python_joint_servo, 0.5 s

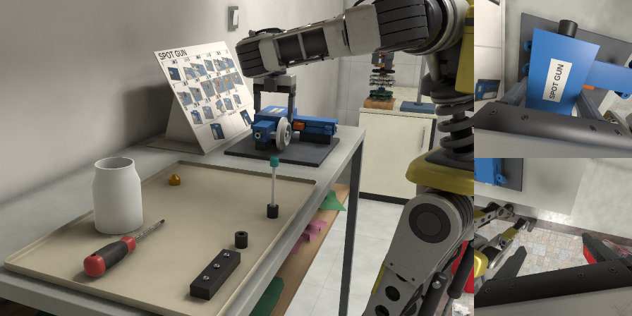R joints 108 78 -94 126 101 -99 4, 330 -309 221, 0 0 -100, 71 -71 0, 110. L joints 74 11 -80 76 74 -93 -8, 483 11 84, 0 -1 -100, -94 -33 1, 86. Torso joints 466. Base. Camera -328 1050 391, 64 -70 -31, -74 -68 1
right.servo_j([1.879, 1.363, -1.641, 2.200, 1.758, -1.721, 0.066])
right.gripper.move(0.110)
left.servo_j([1.296, 0.193, -1.390, 1.322, 1.285, -1.620, -0.136])
left.gripper.move(0.086)
torso.move(0.466)
base.move(0.000, 0.000, 0.000)

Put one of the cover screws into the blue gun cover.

left.servo_j([1.292, 0.192, -1.391, 1.322, 1.282, -1.617, -0.134])
left.gripper.move(0.101)
